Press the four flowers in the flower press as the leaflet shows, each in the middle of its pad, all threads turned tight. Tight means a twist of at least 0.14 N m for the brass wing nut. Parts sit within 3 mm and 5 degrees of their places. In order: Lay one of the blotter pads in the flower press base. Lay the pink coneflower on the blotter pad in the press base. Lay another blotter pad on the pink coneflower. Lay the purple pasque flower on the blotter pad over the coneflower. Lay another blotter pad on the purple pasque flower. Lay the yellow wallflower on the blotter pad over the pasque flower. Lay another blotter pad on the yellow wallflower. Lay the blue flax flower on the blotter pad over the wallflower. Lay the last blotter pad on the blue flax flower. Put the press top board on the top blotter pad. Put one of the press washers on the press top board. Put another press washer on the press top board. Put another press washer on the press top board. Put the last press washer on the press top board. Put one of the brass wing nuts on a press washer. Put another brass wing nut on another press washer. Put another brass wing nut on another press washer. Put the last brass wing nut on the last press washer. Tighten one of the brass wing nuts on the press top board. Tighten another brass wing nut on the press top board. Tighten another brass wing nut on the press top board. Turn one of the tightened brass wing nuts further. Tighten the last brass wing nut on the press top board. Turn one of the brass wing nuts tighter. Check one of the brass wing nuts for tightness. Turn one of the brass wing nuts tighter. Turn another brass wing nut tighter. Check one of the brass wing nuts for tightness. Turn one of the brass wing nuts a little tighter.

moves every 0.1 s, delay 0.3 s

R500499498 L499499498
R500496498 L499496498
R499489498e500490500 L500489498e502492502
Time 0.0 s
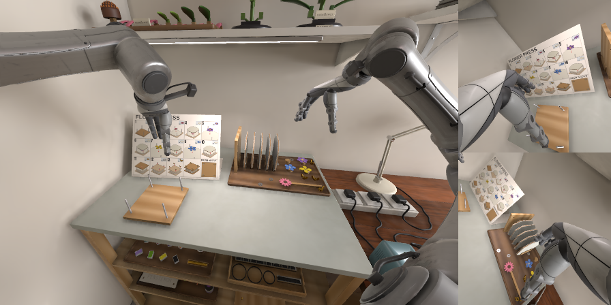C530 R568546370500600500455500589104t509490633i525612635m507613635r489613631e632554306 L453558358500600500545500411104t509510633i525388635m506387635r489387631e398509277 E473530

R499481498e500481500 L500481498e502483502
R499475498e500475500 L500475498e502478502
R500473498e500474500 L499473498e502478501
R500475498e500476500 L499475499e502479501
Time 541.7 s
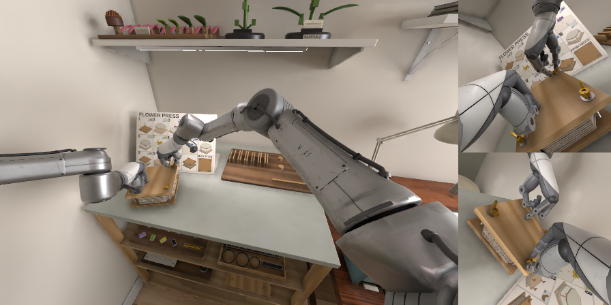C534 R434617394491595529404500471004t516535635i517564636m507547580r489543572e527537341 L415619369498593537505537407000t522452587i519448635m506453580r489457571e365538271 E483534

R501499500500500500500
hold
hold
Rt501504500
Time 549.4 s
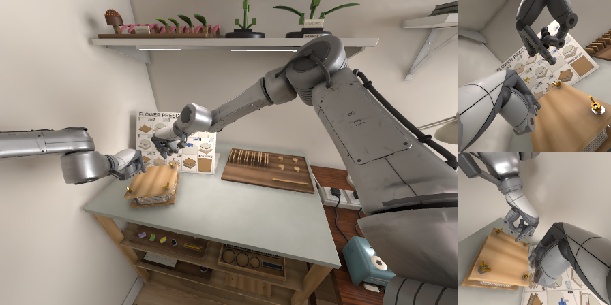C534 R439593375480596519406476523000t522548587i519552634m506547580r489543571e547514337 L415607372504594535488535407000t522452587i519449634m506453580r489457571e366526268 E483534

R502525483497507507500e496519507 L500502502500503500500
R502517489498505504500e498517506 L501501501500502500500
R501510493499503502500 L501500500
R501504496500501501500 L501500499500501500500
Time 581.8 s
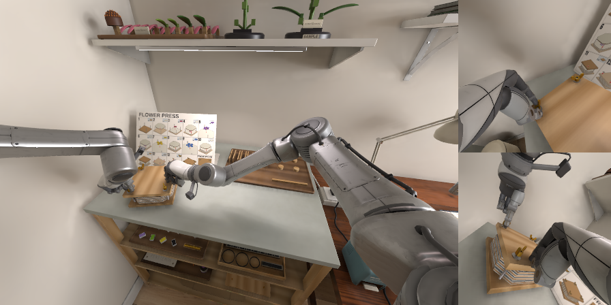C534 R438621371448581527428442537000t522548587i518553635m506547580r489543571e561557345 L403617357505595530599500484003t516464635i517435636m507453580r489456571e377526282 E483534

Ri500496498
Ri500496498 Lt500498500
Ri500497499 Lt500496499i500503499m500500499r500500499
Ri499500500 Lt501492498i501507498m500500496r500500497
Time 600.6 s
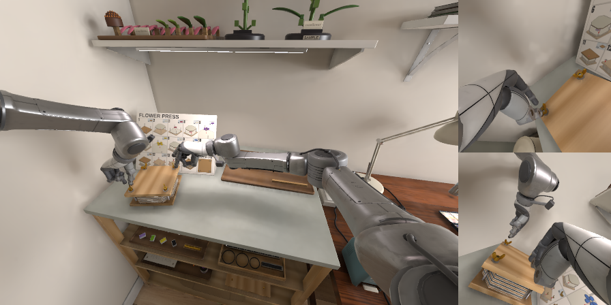C534 R448605379434575496425434503000t522548587i519551634m506547580r489543571e575579339 L404610359500600500598500481002t516463634i517436635m507453581r489456571e391516288 E483534

R503495503501500504500
hold
hold
hold
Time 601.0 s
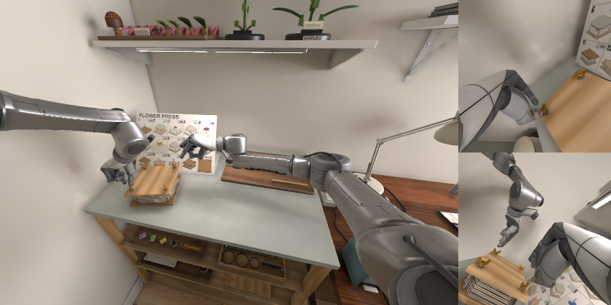C534 R453598384422562496438422497000t522548587i519551634m506547580r489543571e577582338 L404611359500600500598500481002t516463634i517436635m507453581r489456571e391516288 E483534

hold
Re498491503
Re499479506
Re498474507
Re496472507
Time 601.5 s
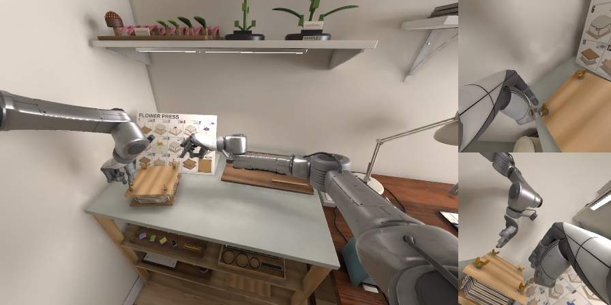C534 R453598385421562496439421497000t522548587i519551634m506547580r489543571e577582338 L404611359500600500598500481002t516463634i517436635m507453581r489456571e391516288 E483534

Re494471507
Re493470506
Re490468506
Re488467505
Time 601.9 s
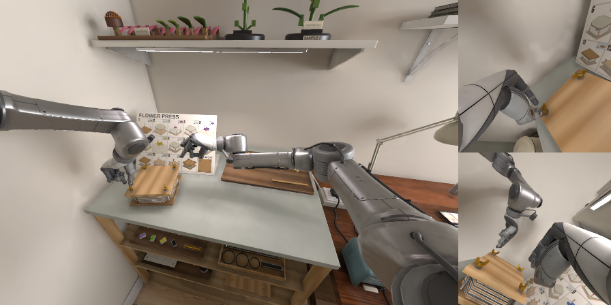C534 R453598385421561496439421497000t522548587i519551634m506547580r489543571e577572341 L404611359500600500598500481002t516463634i517436635m507453581r489456571e391516288 E483534

Re487475505
hold
hold
hold
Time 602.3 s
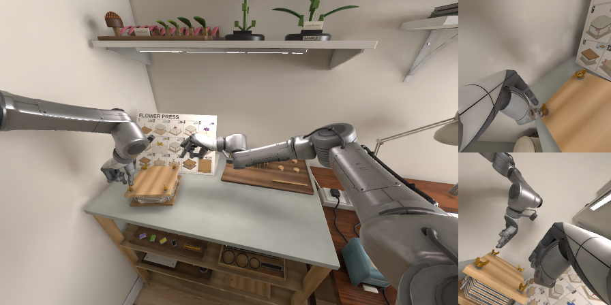C534 R453598385421561496439421497000t522548587i519551634m506547580r489543571e575558343 L404611359500600500598500481002t516463634i517436635m507453581r489456571e391516288 E483534

hold
R495503499500501500500
R490508498
R482515497
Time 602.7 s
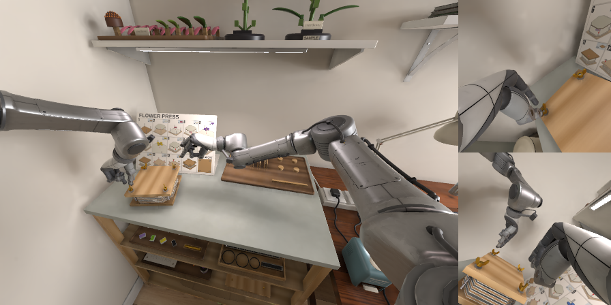C534 R453598385421562496439421497000t522548587i519551634m506547580r489543571e574555343 L404611359500600500598500481002t516463634i517436635m507453581r489456571e391516288 E483534

R476520497
R473522497
R475519498
R483512498e477509501
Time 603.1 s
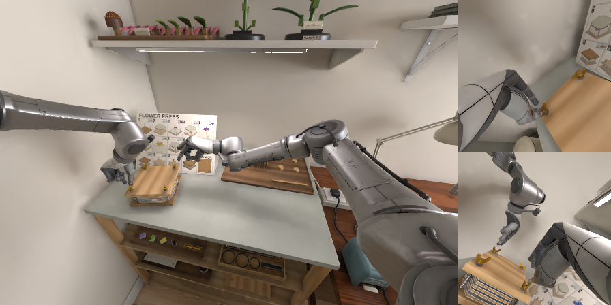C534 R448603385421561496439421497000t522548587i519551634m506547580r489543571e571558344 L404610359500600500598500481002t516463634i517436635m507453581r489456571e391516288 E483534

R491507498e484505501
R496502498501500500500e492503499
hold
hold
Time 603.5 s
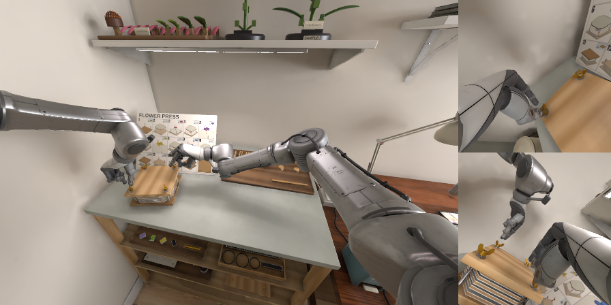C534 R439610384421561496439421498000t522548587i519551634m506547580r489543571e561565344 L404611359500600500598500481002t516463634i517436635m507453581r489456571e391516288 E483534

hold
hold
L507497499501499500500
L515495499501497500500
L529494500501495500500
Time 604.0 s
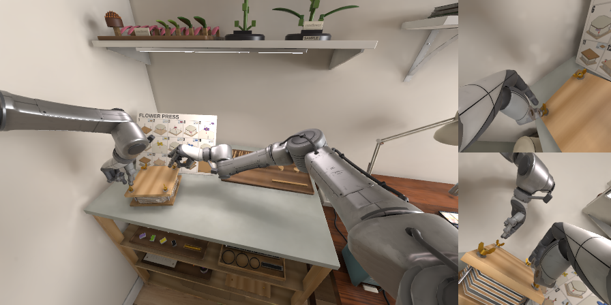C534 R438611384421562496438421497000t522548587i519551634m506547580r489543571e560566344 L404611359500600500598500481002t516463634i517436635m507453581r489456571e391516288 E483534

L540494500501493499500e528500517
L549496500501491500500e535503521
L552499500500491500500e538508523
L547504501499492500500
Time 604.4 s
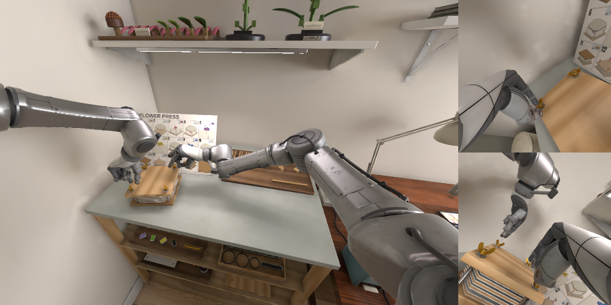C534 R438611384421562496438421497000t522548587i519551634m506547580r489543571e560566344 L413609359501600501599500486002t516463634i517436635m507453581r489456571e395516291 E483534

L537505501498493500500
L523505500
L512503499499498500500
L505501498
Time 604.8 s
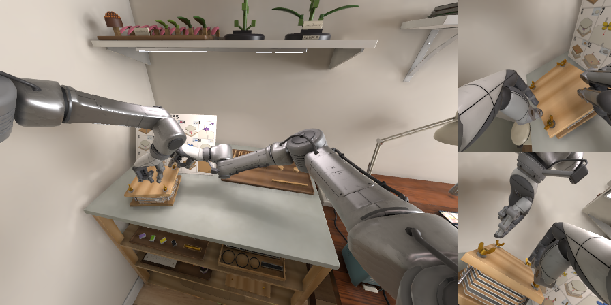C534 R438611384421562496439421497000t522548587i519551634m506547580r489543571e559566344 L432610360500600501600500498002t516463634i517436635m507453581r489456571e409517299 E483534

hold
hold
hold
hold
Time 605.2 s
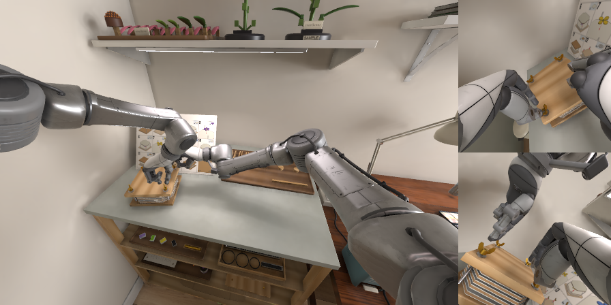C534 R438611384421562496439421497000t522548587i519551634m506547580r489543571e559566344 L437611360500600499600500502002t516463634i517436635m507453581r489456571e415520302 E483534

R500505498 L500504499501498500500
R501511497 L500508499501497500500
R500515497 L500510500
R500514498 L500509500
R500513498 L500509498
R500512499 L500508498
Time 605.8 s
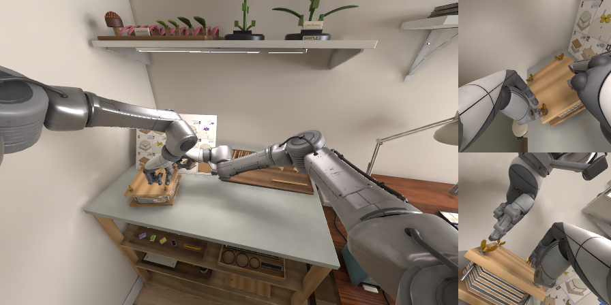C534 R438613384421562496439421497000t522548587i519551634m506547580r489543571e559567344 L437613360500600500600500504002t516463634i517436635m507453581r489456571e415521302 E483534

R500511498 L500506498
R500509498 L499504499500502500500
R500507498 L499501499500513500500
R499506499i500499500 L500500499500524500500
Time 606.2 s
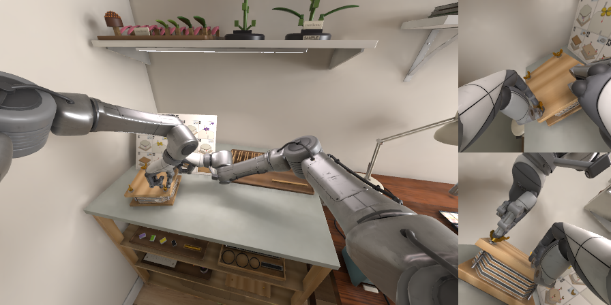C534 R438619384421562496439421497000t522548587i519551634m506547580r489543571e558571343 L438617360500600500600500504002t516463634i517436635m507453581r489456571e416524303 E483534

R499505498 L500499498500530500500
L499499498501531500500
L499500499500532500500
L499500500500532500500i500501500
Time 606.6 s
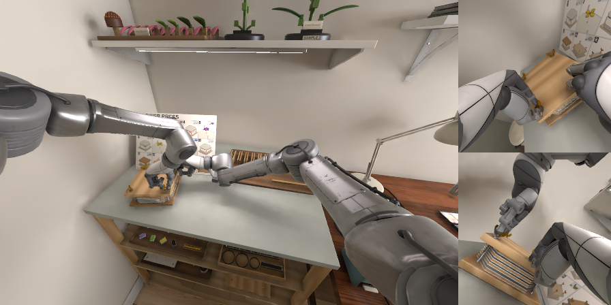C534 R438622384421561496439421497000t522548587i518553635m506547580r489543571e556574343 L437618360500600500599500486003t516463634i517435635m507453581r489456571e414522302 E483534

L499499499500531500500
Ri501497499 L499499499500531499500i500502500e480493487
Ri501496499 L499500499500531499500
L499500499501529500500t500498499i500504499
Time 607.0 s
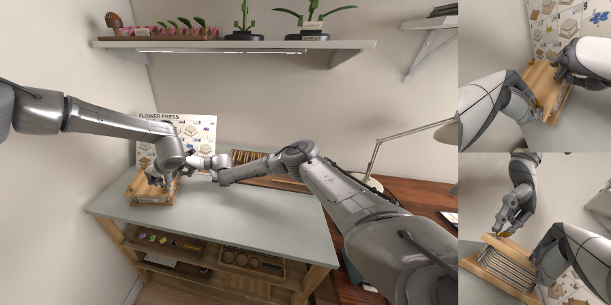C534 R438622384421561496439421497000t522548587i518553635m506547580r489543571e556574343 L437618361499600500582501443004t516464635i517434636m507453581r489456571e406518298 E483534

L499500499501519500500i501505499
Ri500495498
Li501506498
Li501507498
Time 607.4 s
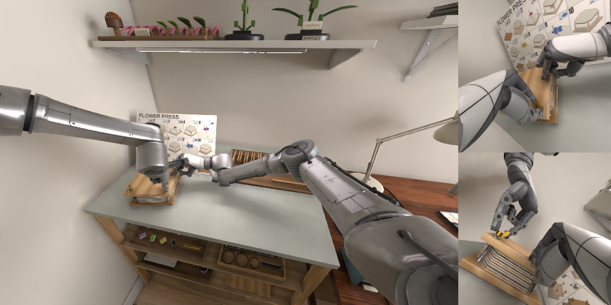C534 R438622384421561496439421497000t522548587i519553635m506547580r489543571e556574343 L437618360499600501550501414005t516464635i516433636m507453581r489456571e398515293 E483534

Ri501496499 L499500500500502499500t500497500i501508498
L499499500500507500500
L499499500500512500500i502509498
Ri501493498 L499500500500510500500i502510497
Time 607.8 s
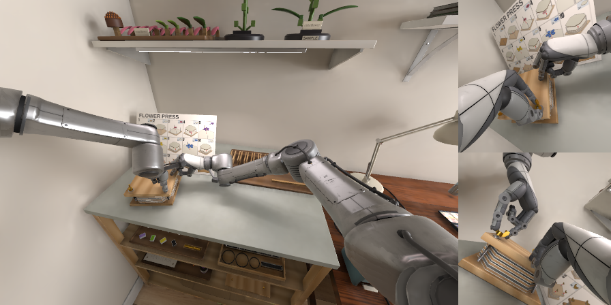C534 R438622384421561496439421497000t522548587i518554635m506547580r489543571e556574343 L437618360499600501546501411005t516464634i516433636m507453581r489456571e397514292 E483534

Lt501496499i502511497
Ri501493497 Li503513496
Li503515496
Ri501492497 L499499498500500500500i503516495
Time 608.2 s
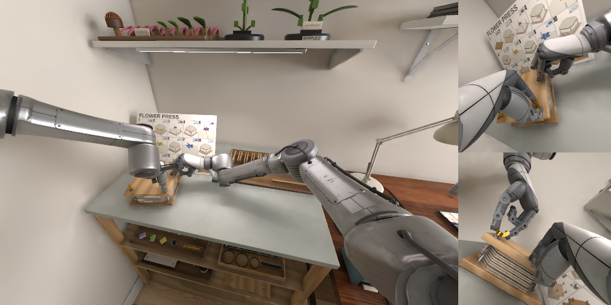C534 R438622384421561496439421497000t522548587i519554635m506547580r489543571e556574344 L437618360500600501537501407006t516464635i516431637m507453581r489456571e395515291 E483534

Ri500496499 L499499498500488500500t501494499i503517495
R500503499 L500499498500475500500t501493498i503518494
Ri501492497 L500499498500469500500i503518494
R500502499i501491497 L501499499500470500500
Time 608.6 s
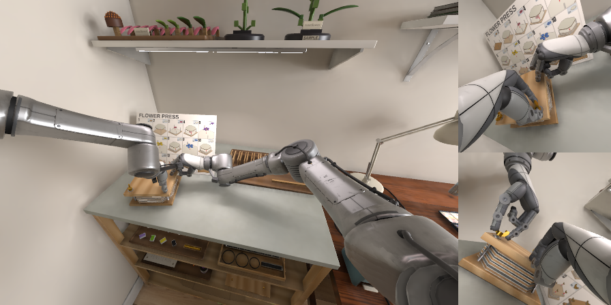C534 R438622384421561496439421497000t522548587i518554635m506547580r489543571e556574343 L437618361500600501537501407008t516465635i516430637m507453581r489456571e395515290 E483534

R499495499i501491497 L501495499500480500500t501494498i502513495
R500487499i501491497 L502490499i501504499m500500499
R500479498e501485503 L502484498t501492498m500500497r500500498e503492498
R500474497500500500500i500498499 L501482498t501490497i501505498m500500496r500500497e501490496
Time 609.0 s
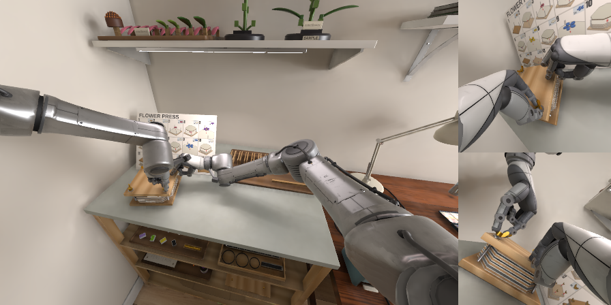C534 R438622384421561496439421497000t522548587i518553635m506547580r489543571e557574343 L437618361500600501570500428002t516463634i517438634m507453581r489456571e402516295 E483534

R501476498i499503501 L501485498t500493498r500500497
R501482499i499504502 L500491499t499507502i499494502m500500502r500500502
R500490499 L500495500
Ri499503501 Li499494502
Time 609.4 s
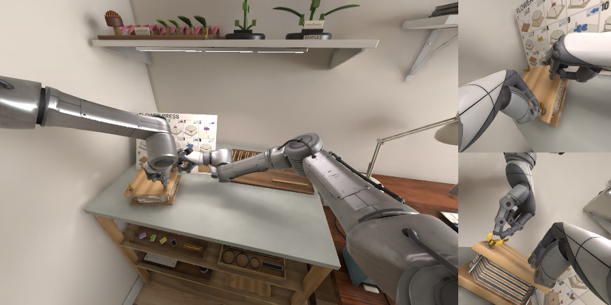C534 R438615384421562496439421497000t522547587i520546632m506547580r489543571e559568344 L438613360500600501575500434000t518456632i518442633m507453578r489456569e404513294 E483534

hold
Ri500502501
hold
R500499499
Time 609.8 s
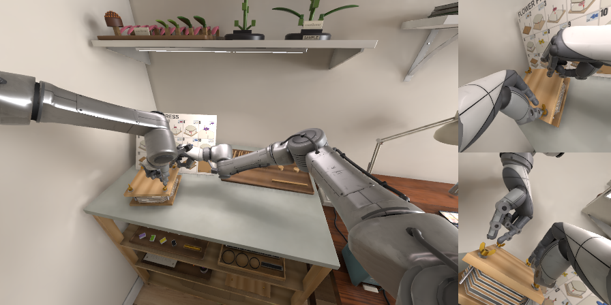C534 R438610384421562496438421497000t522547587i519549634m506547580r489543571e560565344 L438611360500600500575500434001t516462634i517437635m507453580r489456571e404511294 E483534

L499498498t499502500i499498500
L495495496500500499500t499506500i499494500
L490490493500500498500t499509500i499491500
L482482487500500496500t498510500i499489500
L474475479500500495500t498511500i499488500
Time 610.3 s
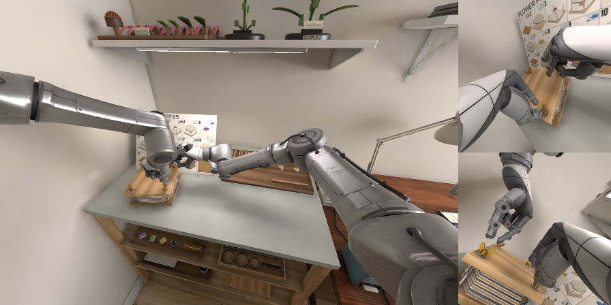C534 R438610384421562496439421497000t522548587i519551634m506547580r489543571e560565344 L437610360500600500575500434004t516464634i517435635m507453580r489456571e403511293 E483534

L468473470500500495500t498511500i500488500
L466473463t498511499i500489500
L467475458t498511499i500489500
L469478456499500502500t498511500i500489500e473485457
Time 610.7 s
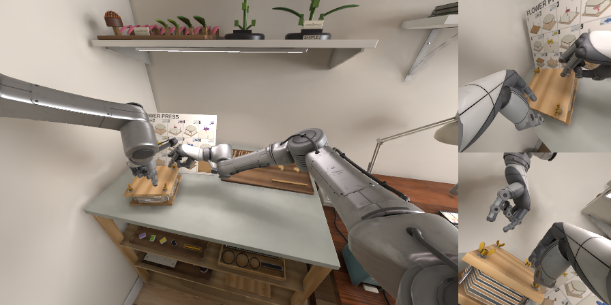C534 R438610384421562496439421497000t522548587i519551634m506547580r489543571e560565344 L429602354505600501575496434022t514476634i516422635m507453580r489456571e394507285 E483534

L472484458499500504500t498511500i500489500e479488462
L476489462499500505500t498509500i500492500e484492469
L483494471499500505500i500495500
L489497482
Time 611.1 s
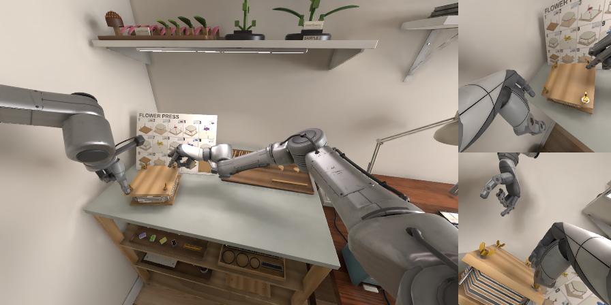C534 R439610384421562496438421497000t522548587i519551634m506547580r489543571e560565344 L415593337506600501575496433043t512490634i516408635m507453580r489456571e380500266 E483534

R501499499 L495499491499499502500
hold
hold
hold
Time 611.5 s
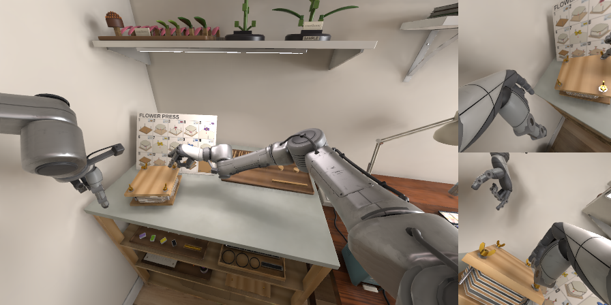C534 R438611384421562496438421497000t522548587i519551634m506547580r489543571e560566345 L408591327501600501575500433053t511497634i516401635m507453580r489456571e374498255 E483534

hold
hold
R506496498
R513492497499500500500 L501499499
R525486494
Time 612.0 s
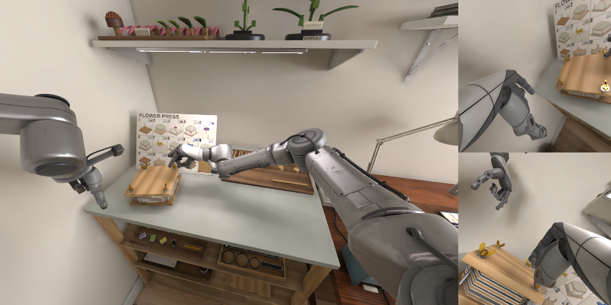C534 R438610384421562496438421497000t522548587i519551634m506547580r489543571e560565344 L408591326500600500575500434053t511497634i516401635m507453580r489456571e374497255 E483534

R535481492499499499500
R545478490
R549476489498499500500e541475492
R552476489e543474489
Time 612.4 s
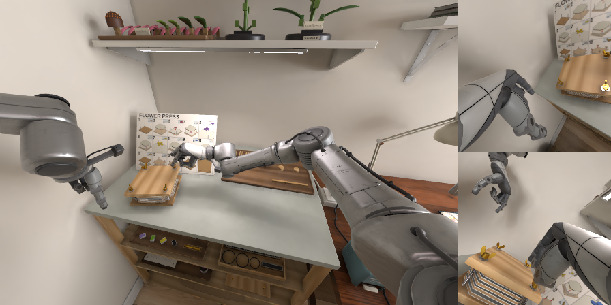C534 R444608383421562496438421498000t522548587i519551634m506547580r489543571e566563344 L408591326500600500575500434053t511497634i516401635m507453580r489456571e374497255 E483534

R551476489500499500500
R548480491501499500500
R542483494501500501500
R530488496
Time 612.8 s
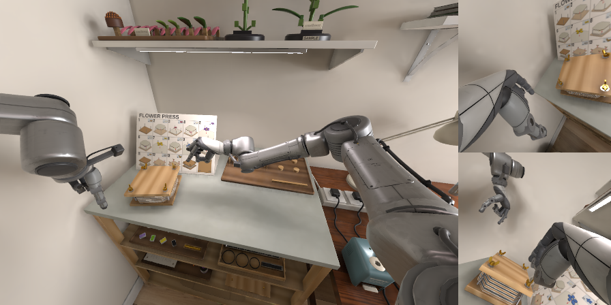C534 R463599379422562495438422499000t522548587i519551634m506547580r489543571e585553340 L408591326500600500575500434053t511497634i516401635m507453580r489456571e374498255 E483534

R519492497
R509496498
hold
hold
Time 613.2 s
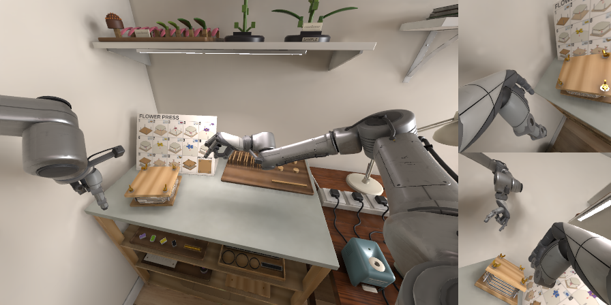C534 R480592377421562497438421498000t522548587i519551634m506547580r489543571e599548334 L408592326500600500575500434053t511497634i516401635m507453580r489456571e373498256 E483534

hold
R500499499501500500500
hold
hold
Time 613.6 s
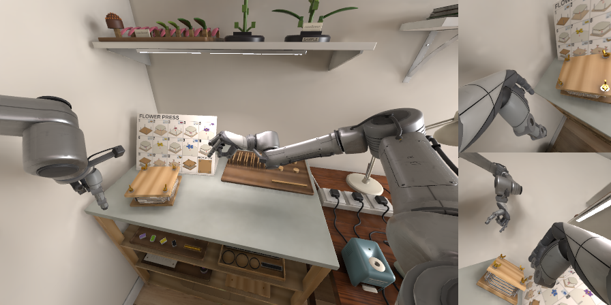C534 R483591377421562496438421498000t522548587i519551634m506547580r489543571e601547333 L408592326500600500575500434053t511497634i516401635m507453580r489456571e374498256 E483534

hold
hold
hold
hold
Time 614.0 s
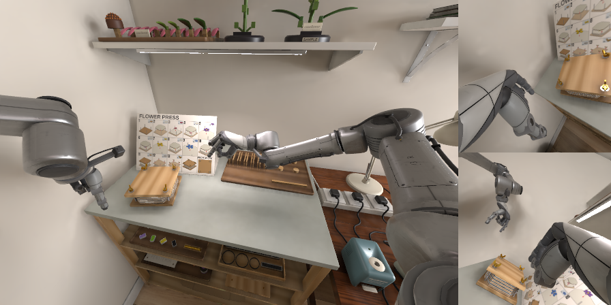C534 R483591377421562496438421497000t522548587i519551634m506547580r489543571e601547333 L408592326500600500575500434053t511497634i516401635m507453580r489456571e374498256 E483534

hold
hold
hold
hold
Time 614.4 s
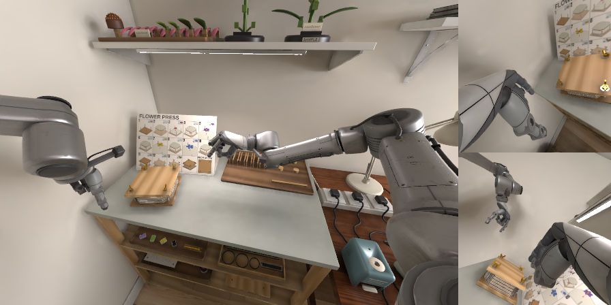C534 R483591377421562496438421497000t522548587i519551634m506547580r489543571e601547333 L408592326500600500575500434053t511497634i516401635m507453580r489456571e374498256 E483534

hold
hold
hold
hold
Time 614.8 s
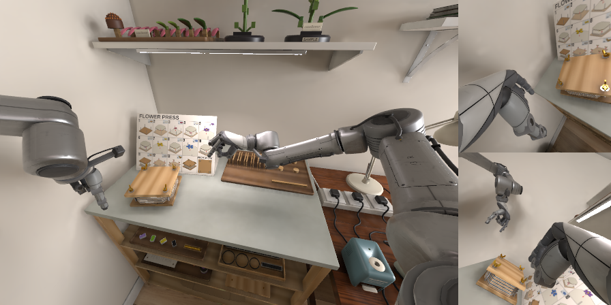C534 R483591377421562496438421497000t522548587i519551634m506547580r489543571e601547333 L408592326500600500575500434053t511497634i516401635m507453580r489456571e374498256 E483534

done
